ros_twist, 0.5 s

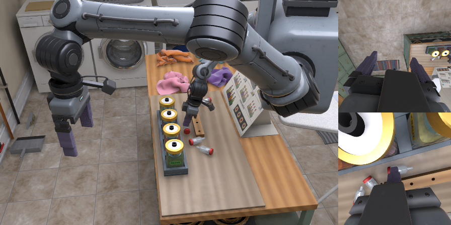R 370 -342 65, 27 5 -96, 17 -99 0, 0. L 527 419 606, 0 0 -100, 0 -100 0, 94. Base. Camera 207 991 1121, 15 -79 -59, -99 -16 -3

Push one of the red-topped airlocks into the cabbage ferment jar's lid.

right_twist: {linear: {x: -0.001, y: -0.001, z: 0.019}, angular: {x: 0.00, y: 0.00, z: 0.00}}
right_gripper: {position: 0.000}
left_twist: {linear: {x: 0.000, y: 0.000, z: 0.000}, angular: {x: 0.00, y: 0.00, z: 0.00}}
left_gripper: {position: 0.094}
cmd_vel: {linear: {x: 0.000, y: 0.000}, angular: {z: 0.000}}
